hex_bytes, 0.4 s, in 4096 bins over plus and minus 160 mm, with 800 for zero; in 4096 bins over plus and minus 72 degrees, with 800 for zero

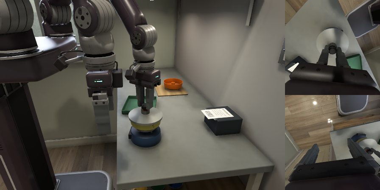R -94 230 391, 0 100 0, -8 0 100, 94. L 3 290 571, 0 100 0, -78 0 62, 26. Base. Camera 437, -1 41 91, 100 2 0

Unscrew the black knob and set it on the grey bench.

8008008008008008000008008017F27FF7FE2B2FFF800800800
